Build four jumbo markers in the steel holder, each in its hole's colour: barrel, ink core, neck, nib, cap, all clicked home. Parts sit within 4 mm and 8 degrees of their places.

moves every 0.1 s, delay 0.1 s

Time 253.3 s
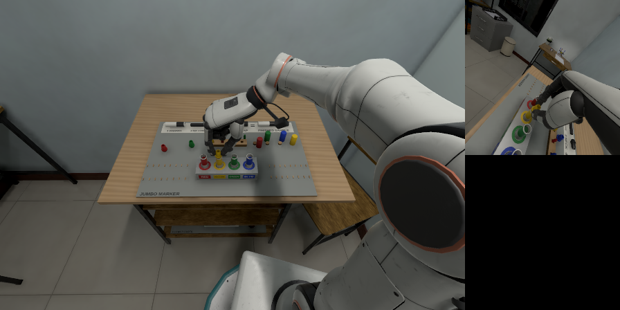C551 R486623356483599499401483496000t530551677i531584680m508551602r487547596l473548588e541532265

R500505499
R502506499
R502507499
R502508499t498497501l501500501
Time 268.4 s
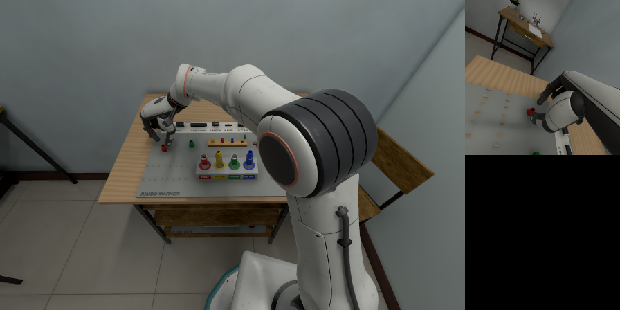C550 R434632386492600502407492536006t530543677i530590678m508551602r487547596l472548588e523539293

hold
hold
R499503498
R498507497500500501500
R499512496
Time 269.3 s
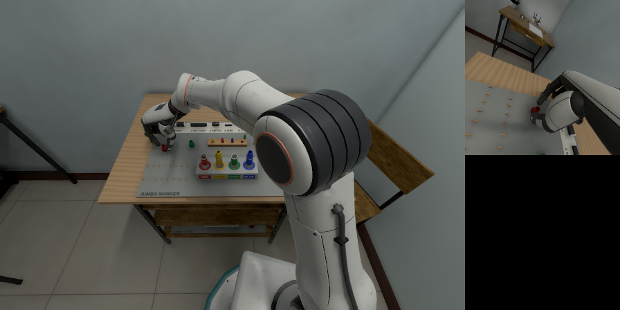C550 R433638385492600502407491536006t530543677i530590678m508551602r487547596l472548588e522540294

R501502499
hold
hold
hold
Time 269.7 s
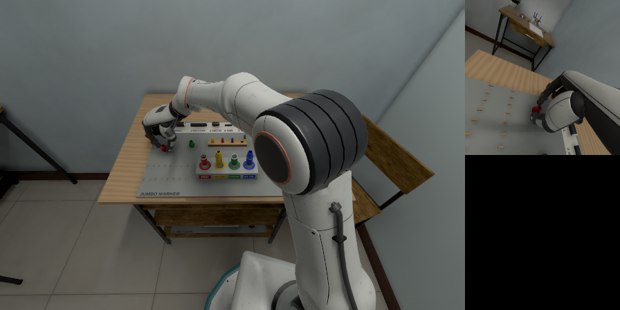C550 R433640385492600503407491536006t530543677i530590678m508551602r487547596l472548588e522540294

Rt499508500i500494500
hold
Ri500494500
Ri500494500
Rt500503500
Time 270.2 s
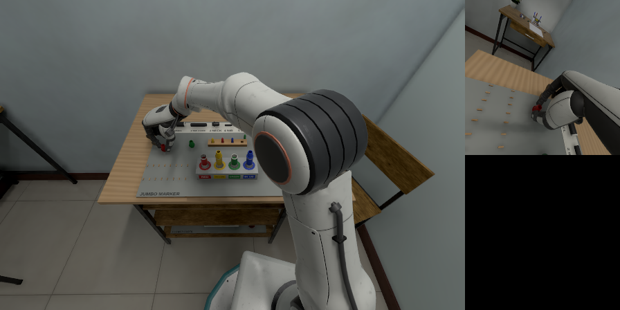C550 R433640385491600503407491536000t529549677i530585679m508551602r487547596l472548588e522540294

Rt500505499i501494500
Rt499507498i500493499
Rt501509497i500492498
Rt502509497
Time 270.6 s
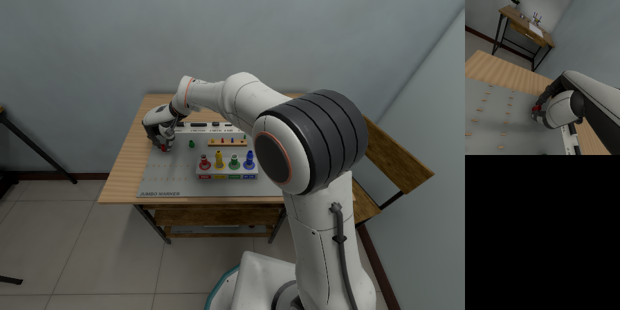C551 R433644384491600503407491537000t529549678i531583680m508551602r487547596l472548588e521543293

Rt503510497
hold
hold
R502494498
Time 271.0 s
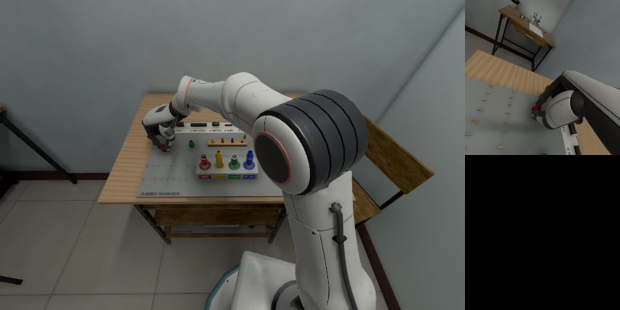C551 R433644384491600503407491537000t531550677i531583680m508551602r487547596l472548588e521543293

R505487497500501500500
R512480493501502500500
R519476488501503500500
R527472483500504500500
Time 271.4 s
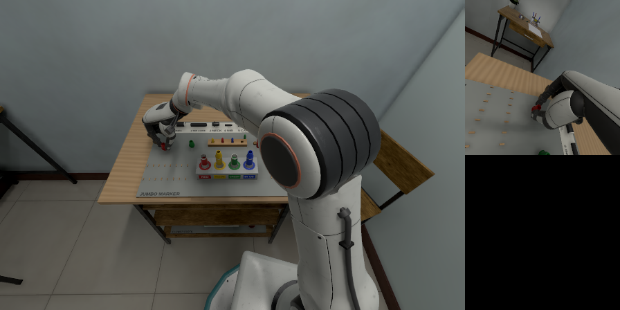C550 R436636383491600503408491537000t531550677i531583680m508551602r487547596l472548588e524537291

R533471480499504500500
R536472478499505500500
R536474477499505499500
R536475477499505499500
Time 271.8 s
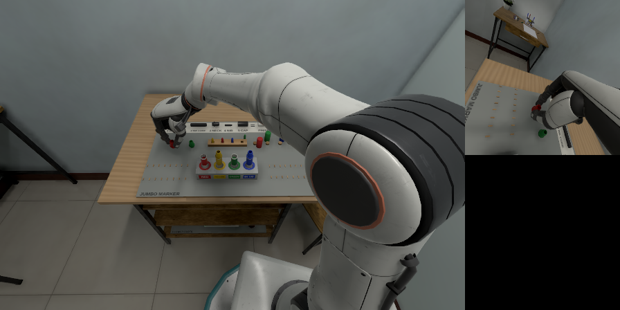C551 R447628371490599504411490544000t531550677i531583680m508551602r487547596l472548588e531534272

R538476477499505499500
R539480476499504499500
R539484475499504498500
R533494479499504498500
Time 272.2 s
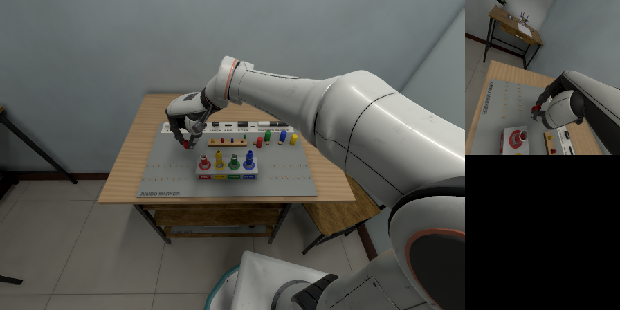C551 R463618361490599505414489551000t531550677i531583680m508551602r487547596l472548588e541531254

R526503484499503499500
R515508491
R507507496499501499500
R502505499
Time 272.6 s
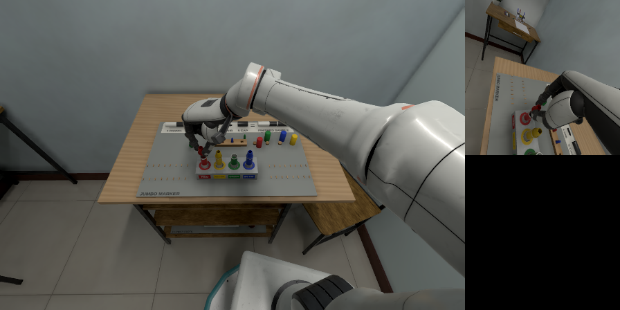C551 R474618354491599505417490555000t531550677i531583680m508551602r487547596l472548588e545531244

hold
hold
hold
hold
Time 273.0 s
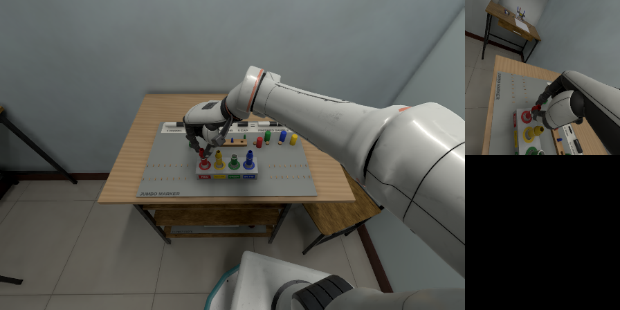C551 R474620354492600504417491555000t531550677i531583680m508551602r487547596l472548588e545531244

R502501500501499503500
R503503501502500506500
R503503501502500505500
R502503500501500502500
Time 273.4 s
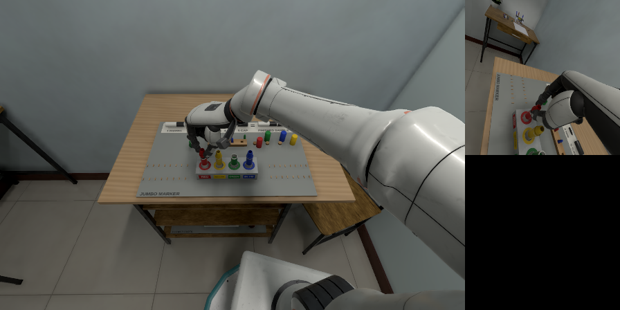C551 R475620355487599506418486555000t531550677i531583680m508551602r487547596l472548588e545531243

R501504499
R501505499
R501505500
R501505500
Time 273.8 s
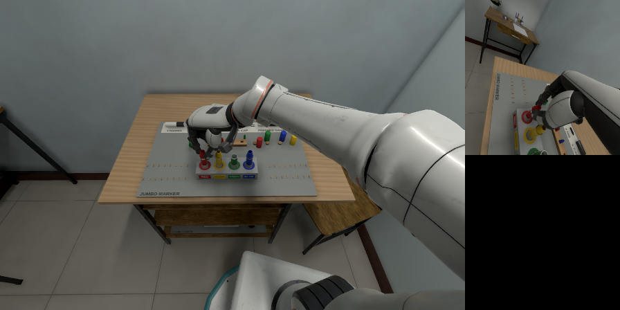C551 R475623355486599507418485555000t531550677i531583680m508551602r487547596l472548588e545531243

R501505499
R502506499
R502507499
R501507499t497500500
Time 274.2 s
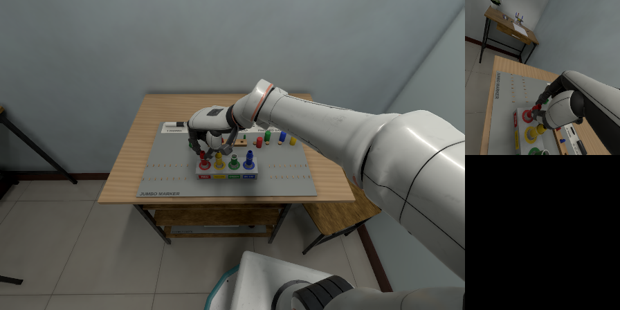C551 R475624355486599507418484555000t531551677i531584680m508551602r487547596l472548588e545531244

R501507498t495499501
Rt493499501
R501505499t495501501
R500503500t498503500
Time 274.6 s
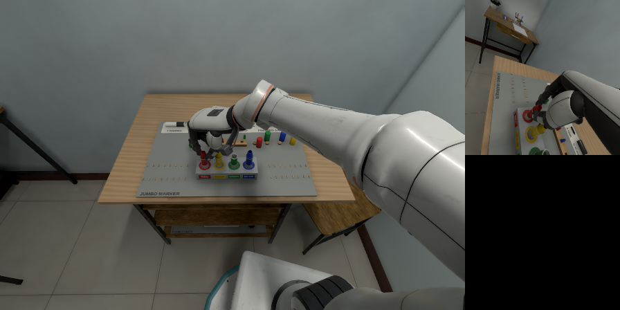C551 R478622355486599507419484556000t528548678i531583680m508551602r487547596l472548588e546528243

R500501500t502506499
R501500499
hold
hold
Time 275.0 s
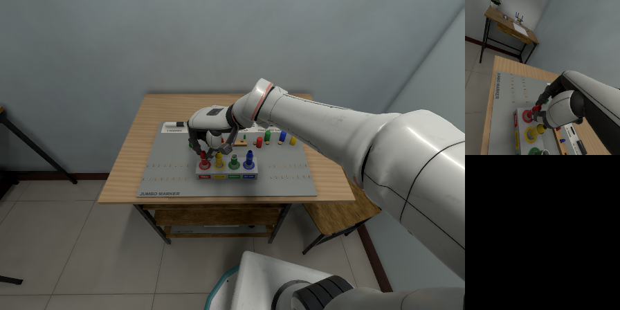C551 R475624355486599507418485555000t529548678i531583680m508551602r487547596l472548588e545531244

Rt504489499i500505500
Rt507490499i500506501
Rt510490498i500506500
R500499500t503494499i500504500
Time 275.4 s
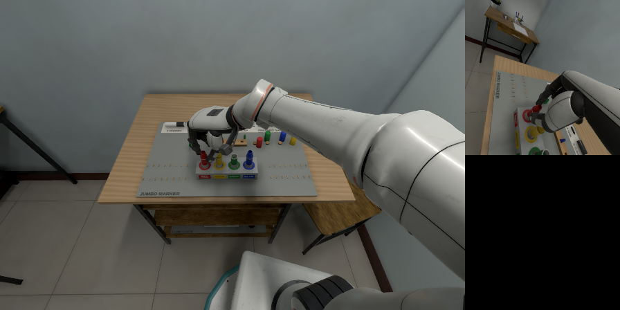C551 R475624355486599507418485555008t534540678i531587680m508551602r487547596l472548588e545531244

Rt497500500i500500499
Rt493504501i499500499
Rt495506501i499500499
Rt497505500i499501499
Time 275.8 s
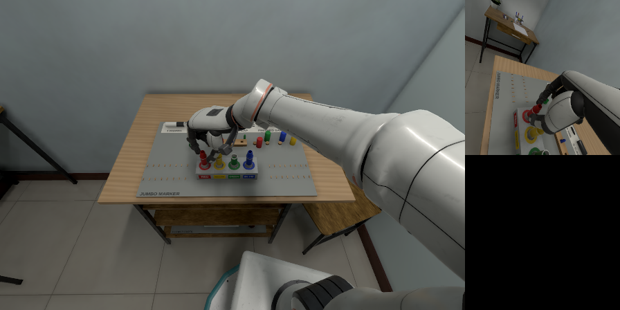C551 R475624355486599507418485555009t532539677i531588679m508551602r487547596l472548588e545531244

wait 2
Ri500501500
hold
R501498499
R501493500
R501485501
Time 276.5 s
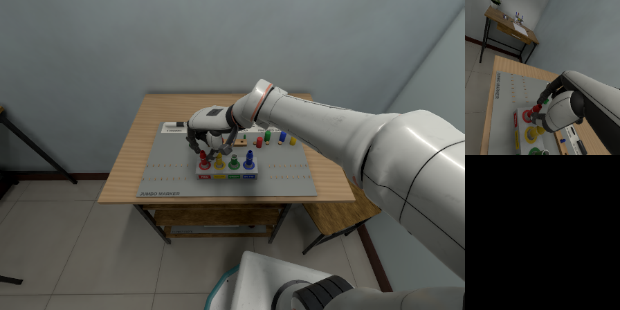C551 R475624355486599507418485555006t530543677i530590678m508551602r487547596l472548588e545531244

R499476504
R496471510
R488480524
R481496537499500499500
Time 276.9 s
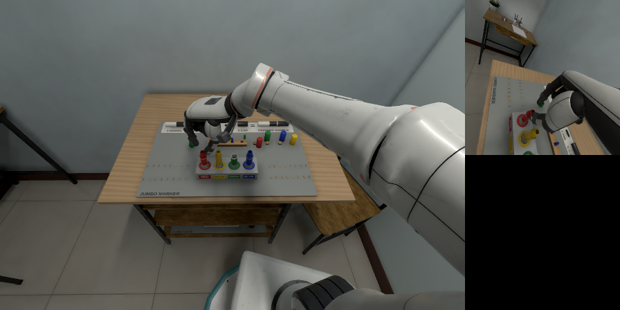C551 R474615357486599507418485555006t530543677i530590678m508551602r487547596l472548588e545531244

R478514541499500498500
R479526538500500498500
R481534535500500498500
R482536531
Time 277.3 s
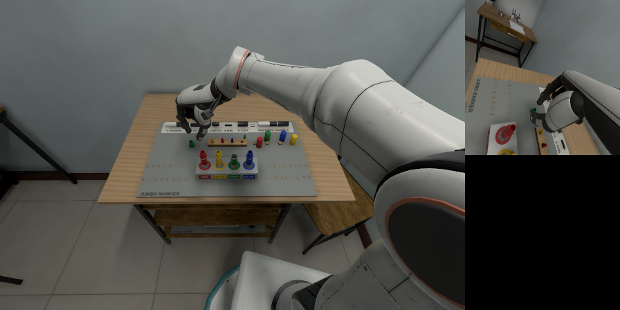C551 R465619373489599505417489555006t530543677i530590678m508551602r487547596l472548588e538532263

R486533524501500499500
R490528517
R495519510
R499511503
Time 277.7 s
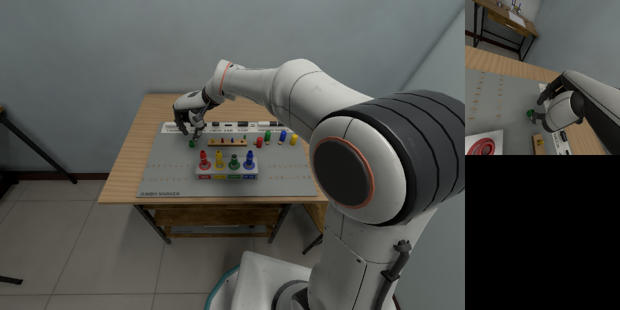C551 R462632386492600503417492554006t530543677i530590678m508551602r487547596l472548588e535535280

R500505500501500500500
hold
R500500499
hold
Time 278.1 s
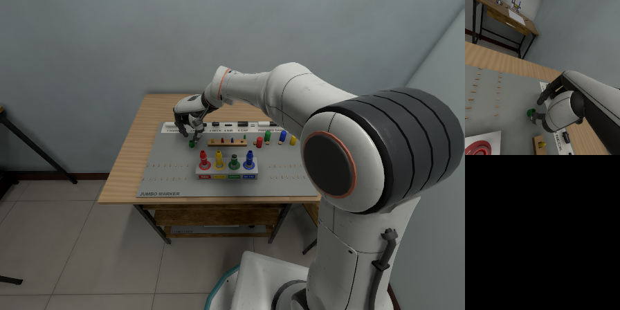C551 R458637386492600504417491555006t530543677i530590678m508551602r487547596l472548588e531537280

hold
hold
R500503499500501500500
R500507498
R499512498
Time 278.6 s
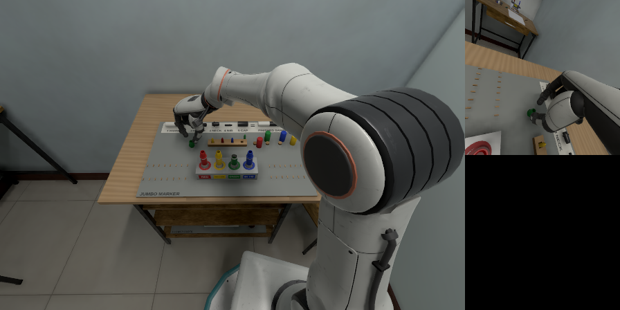C551 R458637386492600504417491555006t530543677i530590678m508551602r487547596l472548588e531537280

R500513498
R500512498
R501508499
R501504499
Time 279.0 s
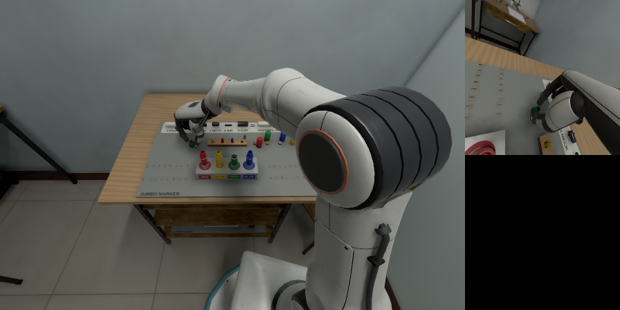C551 R461641387492600504417491555006t530543677i530590678m508551602r487547596l472548588e533537283

R501501499
hold
R500499499
hold
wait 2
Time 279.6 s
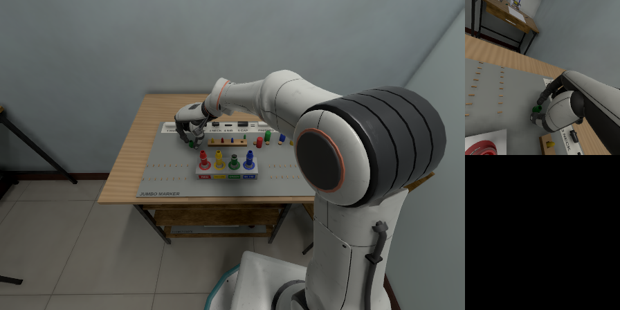C551 R461643387492600504417491555006t530543677i530590678m508551602r487547596l472548588e533537284

Rt499509500i500494500
hold
Rt499508500i500494500
Rt500505500i500494500
Rt499506499
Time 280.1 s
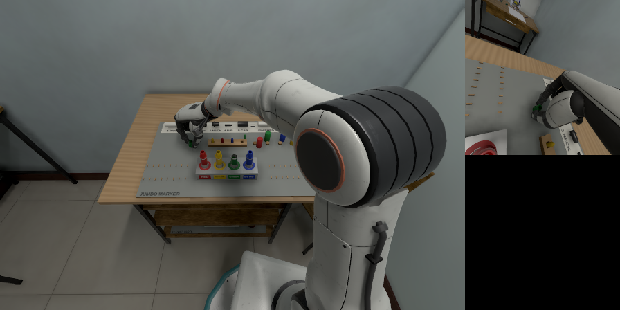C551 R457644385492600504417491555000t529550678i530585679m508551602r487547596l472548588e529538282

Rt500509497
Rt499510497i500492499
Rt502509497
Rt503510497i500491498
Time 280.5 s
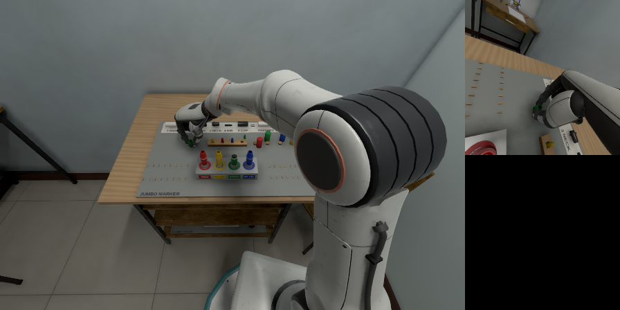C551 R457644385492600504417491555000t528552677i531585680m508551602r487547596l472548588e529538282

Rt502510496
hold
hold
R502494498
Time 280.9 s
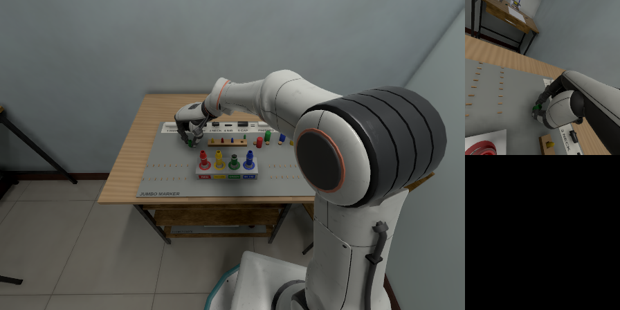C551 R457644385492600504417491555000t530553677i531585681m508551602r487547596l472548588e529538282

R504487497
R510480493
R517476488
R525471482
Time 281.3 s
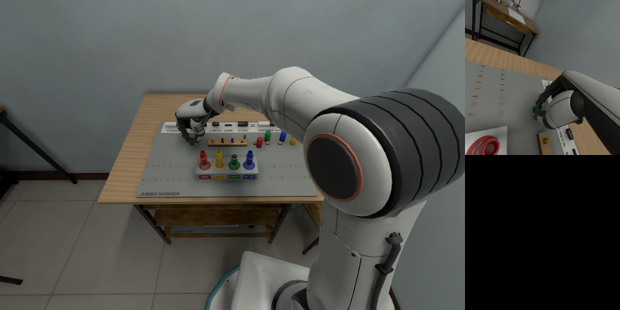C550 R462634388492600504417491555000t530552676i531586681m508551602r487547596l472548588e534533285

R530468478
R532468476
R532470476
R533472476
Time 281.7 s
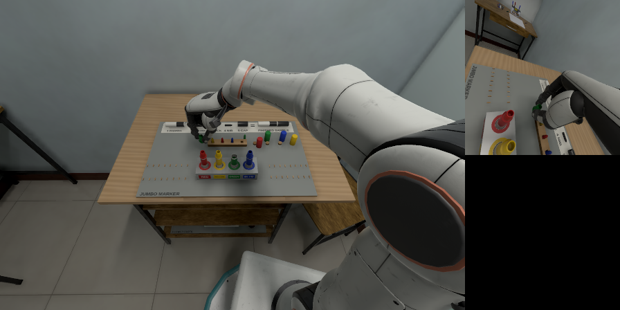C551 R473625374491599505417490555000t530552676i531586681m508551602r487547596l472548588e538532265

R534473475
R536474474
R536477474
R537485473
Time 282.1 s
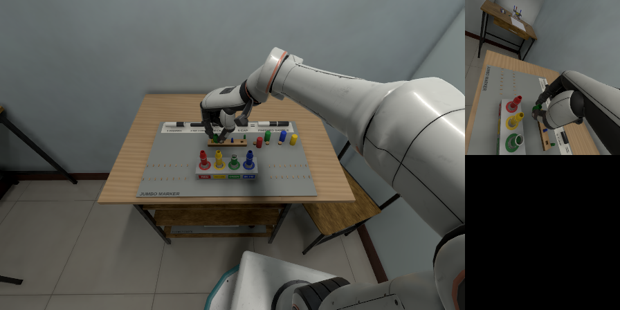C551 R487614364491599506417490555000t530552676i531586681m508551602r487547596l472548588e543531249

R536494473
R524509482
R511521491
R504521498
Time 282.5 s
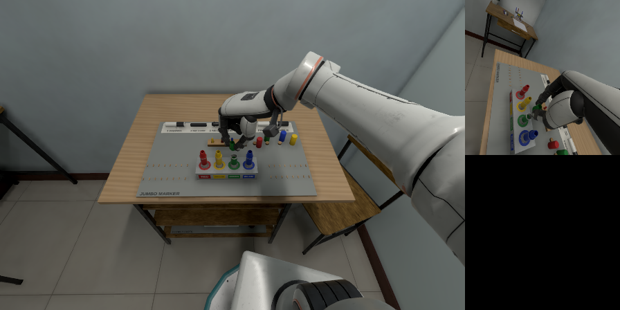C551 R499614355491599506417490555000t530552676i531586681m508551602r487547596l472548588e544531237

R501512499
R501505499
R501502499
hold
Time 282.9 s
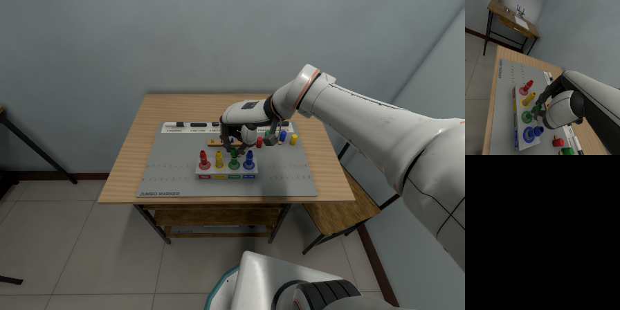C551 R500619354492600505417491555000t530552676i531586681m508551602r487547596l472548588e544531238

hold
hold
R501500500501500503500
R503501500501500506500
R504502500502500507500
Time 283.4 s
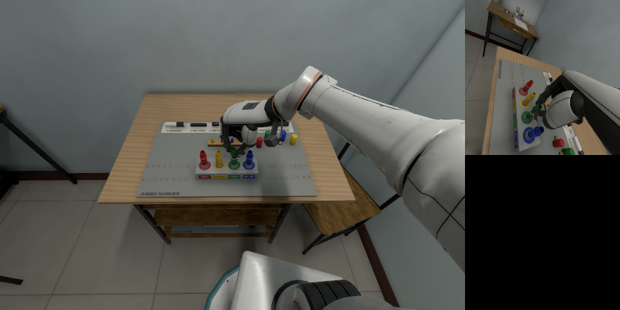C551 R500620354489599505417488555000t530553676i531586681m508551602r487547596l472548588e544531238

R504503500502500507500
R502504500501500505500
R501504500
R500504499
